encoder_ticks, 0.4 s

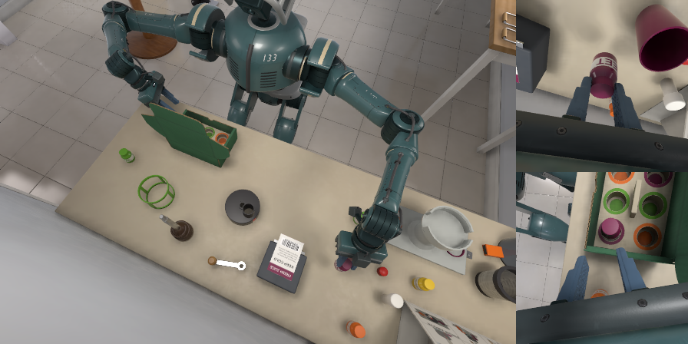R joints 102 80 -91 125 -55 85 -64, 309 -234 907, -17 47 -87, 94 34 0, 38. L joints 103 62 -98 69 88 -76 18, 581 493 898, 35 7 -94, -19 98 0, 28. Torso joints 253. Base. Camera 723 274 1612, -38 -15 -91, -40 92 1
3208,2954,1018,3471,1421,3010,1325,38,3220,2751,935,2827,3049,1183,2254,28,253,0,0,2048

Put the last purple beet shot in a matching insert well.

3200,2985,1028,3299,1414,3116,1188,38,3287,2799,926,3093,3025,1116,2466,24,253,0,0,2048
